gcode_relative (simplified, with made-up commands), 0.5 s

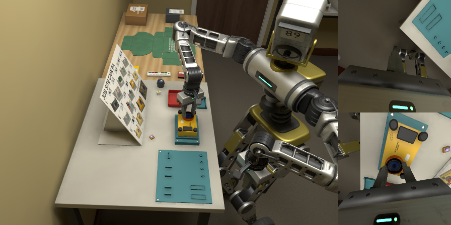R 339 -171 82, 0 0 -100, 100 6 0, 39. L 360 270 123, 0 0 -100, 0 -100 0, 0. Base. Camera 867 641 942, -35 -66 -67, -90 44 4

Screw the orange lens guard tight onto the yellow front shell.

T1 G91 G1 X-0.8 Y-4.5 Z32.5 A-0.1 B0.0 C-0.4 S79.4
T2 G91 G1 X-0.1 Y0.3 Z-0.3 A-0.1 B-0.1 C-0.1 S66.0
